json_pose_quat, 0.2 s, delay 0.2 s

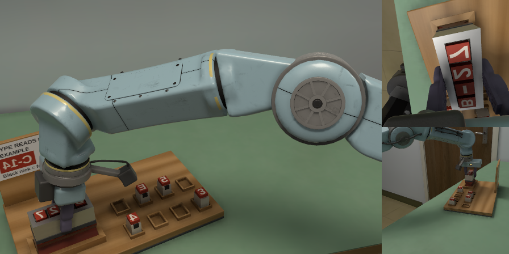R 792 -80 884, 14 11 -98, 62 -78 0, 38. Base. Camera 519 396 1397, 13 -83 -55, -99 -15 0
{"arm": {"position": [0.792, -0.080, 0.884], "rotation": [0.028, -0.940, -0.328, -0.086], "gripper": 0.038}, "base": [0.000, 0.000, 0.000]}

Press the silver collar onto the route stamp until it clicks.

{"arm": {"position": [0.792, -0.080, 0.883], "gripper": 0.049}}
